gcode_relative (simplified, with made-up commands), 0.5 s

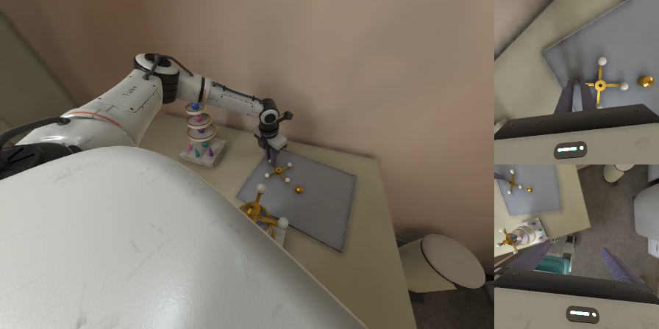R 325 -181 474, 0 0 -100, 0 -100 0, 128. L 550 326 35, 21 -2 -98, -11 -99 0, 17. Base. Head 45 49. Camera 126 55 562, 47 46 -75, 70 -71 0

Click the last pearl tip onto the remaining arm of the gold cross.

T2 G91 G1 X0.1 Y0.2 Z-2.7 A0.0 B0.0 C0.0 S27.1
